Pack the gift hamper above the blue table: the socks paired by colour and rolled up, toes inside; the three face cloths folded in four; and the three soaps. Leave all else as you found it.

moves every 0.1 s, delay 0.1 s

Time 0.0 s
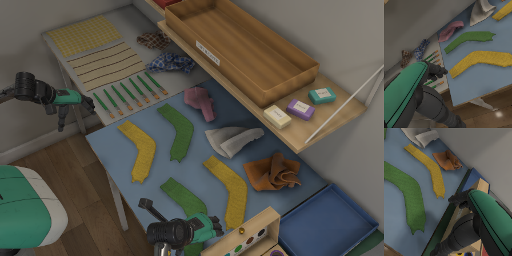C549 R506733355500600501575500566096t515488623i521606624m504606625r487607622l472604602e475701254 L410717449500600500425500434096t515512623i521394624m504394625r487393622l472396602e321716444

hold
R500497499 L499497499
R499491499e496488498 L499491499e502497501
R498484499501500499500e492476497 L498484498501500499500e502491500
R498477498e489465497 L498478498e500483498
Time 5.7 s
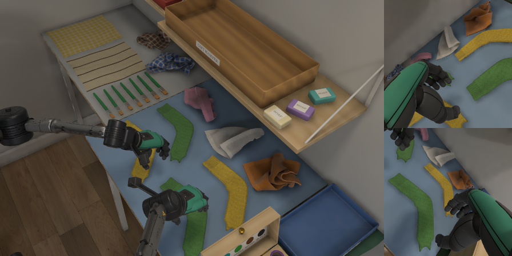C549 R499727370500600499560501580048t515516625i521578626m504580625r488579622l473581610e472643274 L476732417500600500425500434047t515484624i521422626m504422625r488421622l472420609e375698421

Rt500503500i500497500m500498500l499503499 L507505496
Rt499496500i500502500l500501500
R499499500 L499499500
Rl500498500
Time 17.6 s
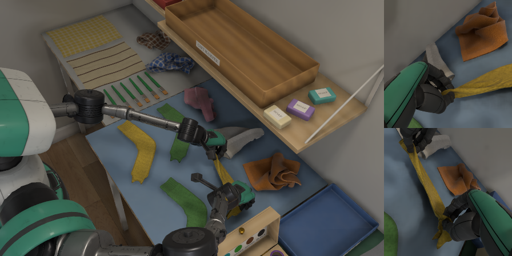C549 R537755394501600499562500578000t516545621i521558625m505557624r488553622l473555609e502657308 L524755441500600500417500444000t516456622i521441624m504441624r488445622l473442609e421707453

R491489505 L490489503500499500500
R484490510 L484490509l500501500
R478491515500499500500 L477491514500499501500m500504499e482498520
R473492518i499488496 L471492518499499501500t501487495e476498524
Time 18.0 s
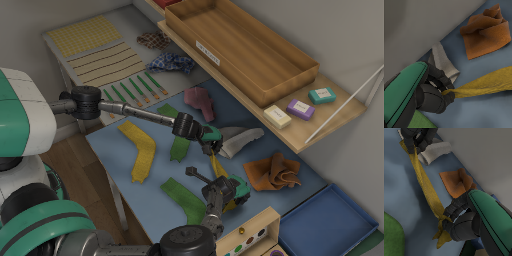C549 R531751397501600499562500579000t516545621i521558625m505557624r488553622l473555609e501655309 L517751445500600500418500443000t517456622i522441625m504442624r488445622l473443609e416706459

R469492521500499500500 L468493521i499510497e471499525
R465494524m500497499 L464494524500499500500r500501500e466500525
R463494525500499501500 L462494525t501486494m500504499l500501500e463499524
R462495525t502513495 L461495526500499501500i499511496r500501500e462498522
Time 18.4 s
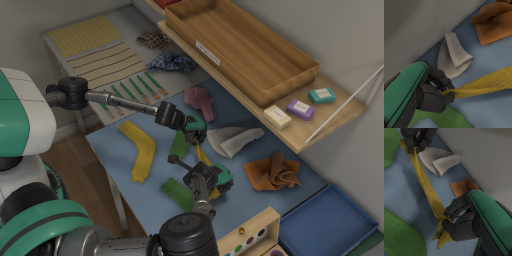C549 R517748407500600499561500579000t516545622i521557625m505556624r488553622l473555609e502654316 L503748454500600500419500442000t517456622i521441625m504442624r488445622l473443609e402706469

R463496525500499500500m500497499 L461496526m500505498e461496520
R464498524r500499500e501504524 L463497524r500501500l500501500
R466498522500499500500l499499500e503511519 L465498522499499500500
R468499520t502513494i499487495e506522515 L467500520
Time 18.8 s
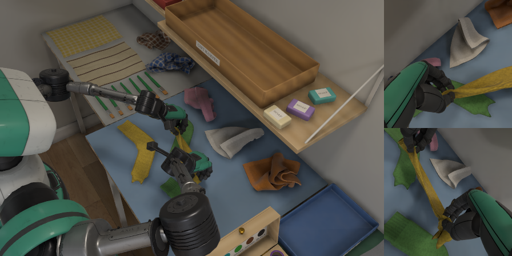C549 R501747417500600499560501580000t516545622i521558625m504556624r488553622l473555609e502655325 L487747464500600500419500441000t517456622i521441625m504443624r488446622l473444609e385704477

R472500517500499500500m500496498l500499500e507528509 L468500519
R483501510500499500500e505523505 L476501513500500501500
Re502509500 L489500507
R500500500
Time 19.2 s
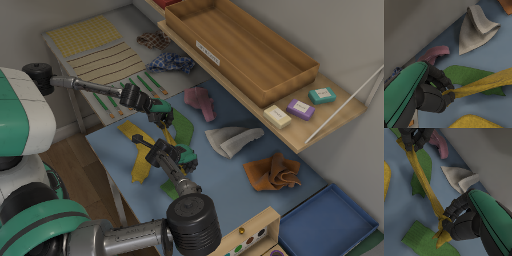C549 R494747422500600499559501581000t515545622i520558625m504556624r488552622l473554609e504663328 L477747470500600500420500440000t517456622i521441625m504443624r488447622l473445609e375702479

L500500500
hold
hold
hold
hold
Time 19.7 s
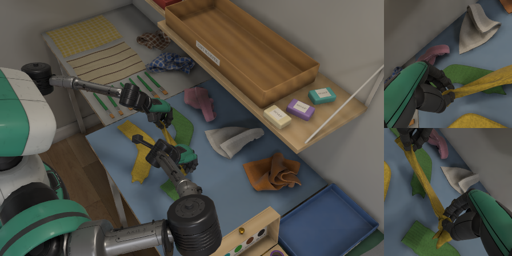C549 R494747422500600499559501581000t515545622i520558625m504556624r488552622l473554609e504663328 L477747470500600500420500440000t517456622i521441625m504443624r488447622l473445609e374702479

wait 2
B499501500
B497507500
B493518500
B490529500
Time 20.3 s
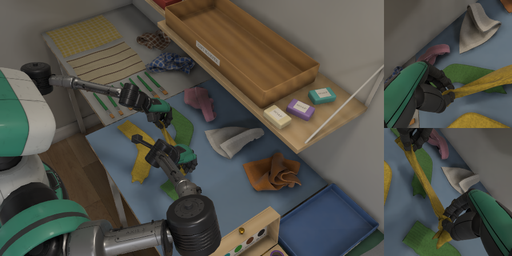C549 R493747422500600499559501581000t515545622i520558625m504556624r488552622l473554609e503663328 L476747471499600500420499440000t517456622i521441625m504443624r488447622l473445609e374702480

B487538500
R496499502 B485542500
B484543500
B485540500
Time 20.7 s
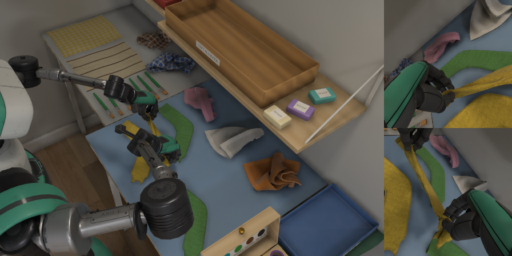C549 R478747433500600499559501581000t515545622i520558625m504556624r488552622l473554609e490663337 L461747481500600500420500440000t517456622i521441625m504443624r488447622l473445609e361702489

B487534500
B491525500
B495514500
hold
